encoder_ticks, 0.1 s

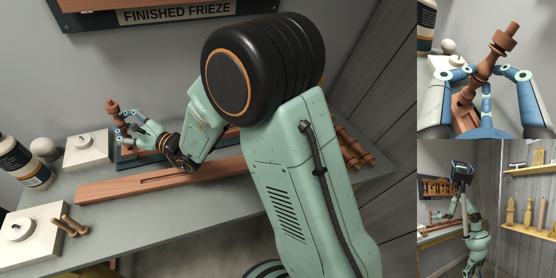R joints -21 30 126 155 70 -83, 541 313 129, 72 69 -1, 69 -72 -1, 33, tips 0 -27 146, 18 10 146, -23 12 146. Torso joints 312. Base. Head -17 49. Camera 44 188 560, 63 -19 -75, -29 -96 0
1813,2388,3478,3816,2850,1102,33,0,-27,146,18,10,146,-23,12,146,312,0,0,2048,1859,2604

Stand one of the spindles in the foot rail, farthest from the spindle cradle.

1811,2390,3482,3819,2857,1093,18,0,-16,142,8,0,140,-14,5,142,312,0,0,2048,1859,2604
